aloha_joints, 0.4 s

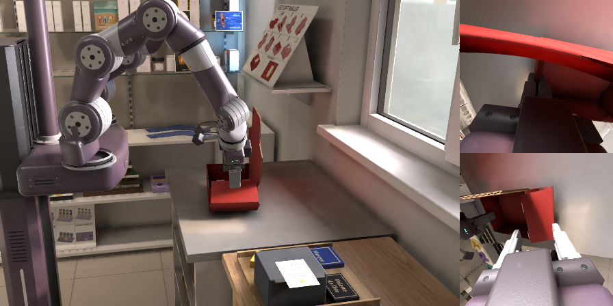R joints 14 16 31 102 49 42 -49, 431 -165 137, 12 49 -86, -6 -87 -50, 60. L joints -14 45 1 107 -1 25 8, 464 92 64, 4 0 -100, -12 -99 0, 9. Torso joints 690. Base. Camera 178 -1361 598, 19 93 -31, 98 -20 1
[-0.238, 0.783, 0.014, 1.867, -0.015, 0.435, 0.131, 0.09, 0.240, 0.281, 0.549, 1.779, 0.859, 0.725, -0.859, 0.64, 0.690, 0.000, 0.000, 0.000]

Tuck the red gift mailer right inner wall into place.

[-0.238, 0.790, 0.017, 1.865, -0.013, 0.430, 0.129, 0.00, 0.305, 0.411, 0.615, 1.686, 0.901, 0.690, -0.991, 0.53, 0.689, 0.000, 0.000, 0.000]
